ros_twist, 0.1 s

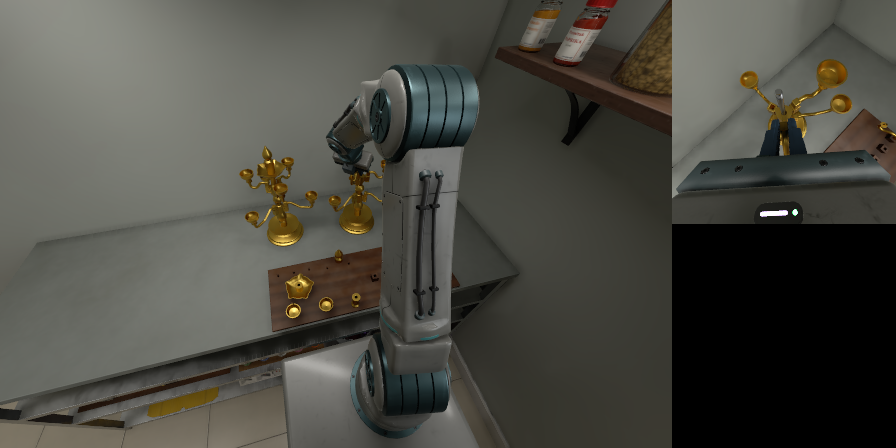R 646 -106 284, 43 -36 -82, -65 -76 0, 11. Base. Camera 1 131 783, 64 -16 -75, -24 -97 0

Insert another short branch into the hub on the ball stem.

twist: {linear: {x: 0.005, y: -0.009, z: -0.023}, angular: {x: 0.00, y: 0.00, z: 0.00}}
gripper: {position: 0.000}
cmd_vel: {linear: {x: 0.000, y: 0.000}, angular: {z: 0.00}}
